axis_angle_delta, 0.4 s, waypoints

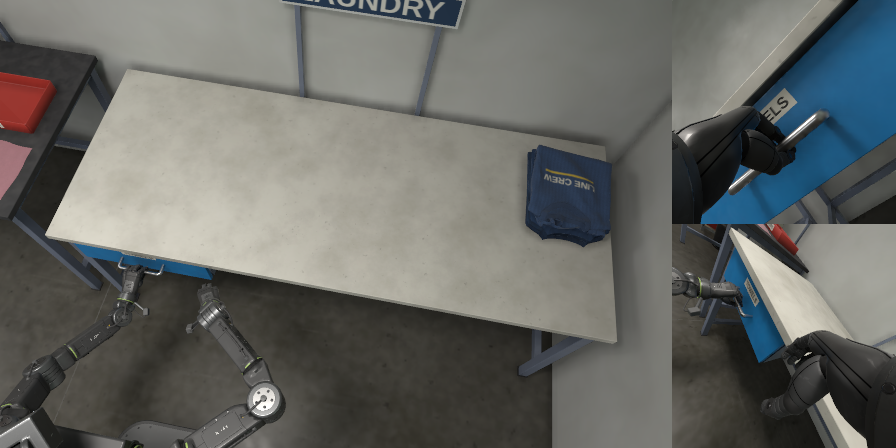R 570 -149 853, 7 5 -100, 82 57 9, 60, tips 12 3 104, 18 76 105, 4 76 105, -11 76 102, -23 77 91. L 705 176 668, 82 0 -57, -57 0 -82, 0, tips 14 -35 103, 18 -41 105, 3 -35 102, -9 -36 101, -23 -46 91. Base. Camera 125 -620 2467, 45 6 -89, 18 -98 2

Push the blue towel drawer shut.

right position: 0.0 0.0 0.0; rotation: -0.99 0.12 0.01 0.1; gripper: 6.0; thumb: 0.0 0.0 0.0; index: 0.0 0.0 0.0; middle: 0.0 0.0 0.0; ring: 0.0 0.0 0.0; little: 0.0 0.0 0.1
left position: 0.3 0.1 0.1; rotation: -0.48 0.17 0.86 0.1; gripper: 0.0; thumb: 0.4 -2.3 -1.2; index: -0.3 2.0 -1.1; middle: 0.0 0.2 -0.1; ring: 0.0 0.0 -0.1; little: 0.0 0.2 -0.1
base: 0.0 0.0 0.0
